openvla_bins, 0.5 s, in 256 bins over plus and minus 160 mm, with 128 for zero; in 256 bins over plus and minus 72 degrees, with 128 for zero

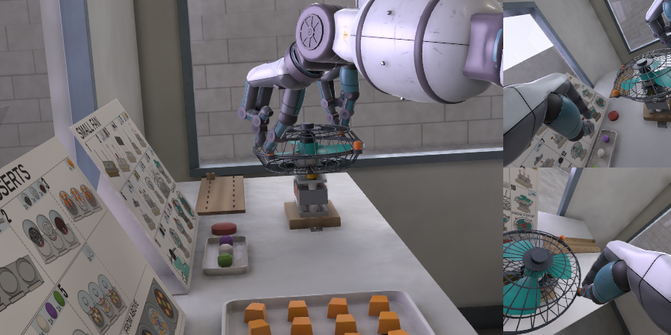R 189 -100 1436, 6 98 20, -74 -9 66, 0, tips 21 51 153, 25 67 155, 9 53 89. L 23 -48 1133, -17 88 45, 61 45 -65, 0, tips 21 -44 153, 24 -72 155, 8 -54 93. Base. Camera 386, -5 -98 -20

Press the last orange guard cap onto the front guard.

129 132 129 128 128 128 0 129 130 127 128 126 128 128 128 128 128 128 128 128 128 128 0 128 128 128 128 128 128 128 128 128 128 128 128
